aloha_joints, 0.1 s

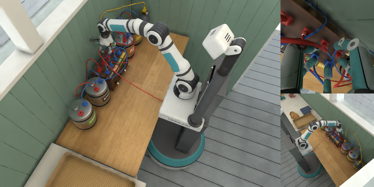R joints 10 35 77 -3 60 97, 709 -128 277, 14 -7 -99, -28 -96 3, 56, tips 0 -35 146, 35 -11 146, 22 29 147, -21 30 147, -35 -11 146. Torso joints 667. Base. Camera 62 758 1395, 20 -47 -86, -92 -38 0
[0.179, 0.607, 1.347, -0.053, 1.039, 1.694, 0.36, 0.000, -0.035, 0.146, 0.035, -0.011, 0.146, 0.022, 0.029, 0.147, -0.021, 0.030, 0.147, -0.035, -0.011, 0.146, 0.667, 0.000, 0.000, 0.000]

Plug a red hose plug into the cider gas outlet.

[0.178, 0.583, 1.292, -0.051, 1.120, 1.691, 0.37, 0.000, -0.036, 0.146, 0.035, -0.012, 0.147, 0.022, 0.030, 0.147, -0.021, 0.030, 0.146, -0.035, -0.011, 0.146, 0.667, 0.000, 0.000, 0.000]
